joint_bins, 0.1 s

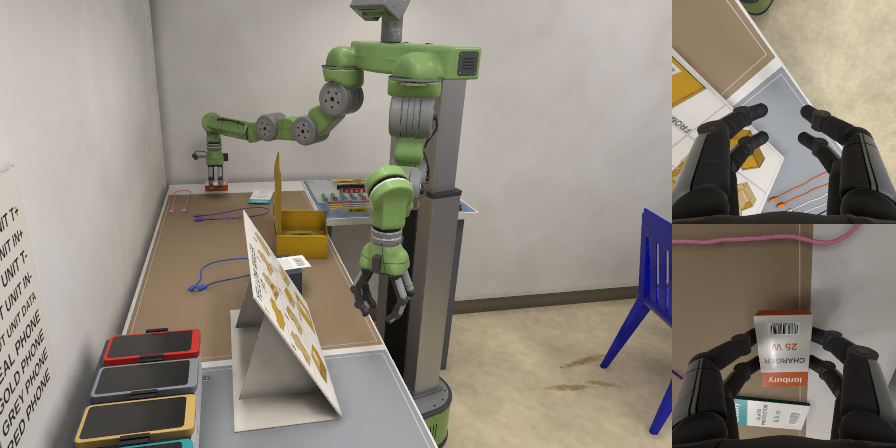R joints 60 45 29 18 36 -111 83, 379 -718 847, 0 0 -100, -30 -95 0, 50, tips 19 -33 147, 18 33 147, -18 33 146, -18 -33 146. L joints 50 -3 86 29 59 -147 -45, 375 550 935, 0 0 -100, -59 81 0, 36, tips 18 26 146, 18 -26 147, -18 -26 146, -18 26 147. Torso joints 670. Base. Camera 888 1313 1464, -44 -83 -35, -89 46 3

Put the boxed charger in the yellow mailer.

124 112 153 129 136 113 133 71 128 128 128 128 128 128 128 128 128 128 128 128 128 128 128 128 128 128 128 73 128 128 128 128 128 128 128 128 128 128 128 128 128 128 128 128
